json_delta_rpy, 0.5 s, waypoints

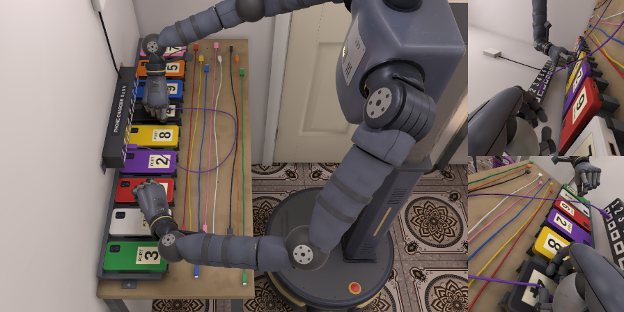R 611 -133 30, -5 0 -100, 0 100 0, 12, tips 17 26 105, 18 64 107, 6 43 73, -10 40 65, -22 39 59. L 631 195 80, 64 -42 -64, 2 85 -53, 1, tips 17 -35 106, 18 -58 108, 6 -43 74, -10 -40 66, -21 -39 59. Base. Camera 368 804 1144, 2 -58 -82, -100 -3 0

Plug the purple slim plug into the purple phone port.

{"right": {"position": {"x": -5.7, "y": -7.2, "z": -1.0}, "rotation": {"roll": 0.0, "pitch": 0.1, "yaw": -0.1}, "grip": 0.17, "thumb": {"thumb_x": 0.3, "thumb_y": -3.8, "thumb_z": 2.9}, "index": {"index_x": -0.6, "index_y": 2.4, "index_z": 1.0}, "middle": {"middle_x": 0.0, "middle_y": 0.0, "middle_z": 0.7}, "ring": {"ring_x": 0.0, "ring_y": 0.0, "ring_z": 0.3}, "little": {"little_x": 0.4, "little_y": 0.0, "little_z": 0.3}}, "left": {"position": {"x": 0.0, "y": 0.1, "z": 0.0}, "grip": 0.00, "thumb": {"thumb_x": 0.0, "thumb_y": -0.1, "thumb_z": 0.0}, "index": {"index_x": -0.1, "index_y": 0.4, "index_z": -0.2}, "middle": {"middle_x": -0.1, "middle_y": -0.2, "middle_z": 0.1}, "ring": {"ring_x": -0.1, "ring_y": -0.1, "ring_z": 0.0}, "little": {"little_x": 0.2, "little_y": 0.0, "little_z": 0.1}}, "base": {"forward": 0.2, "left": 0.0, "turn_left": 0.0}}
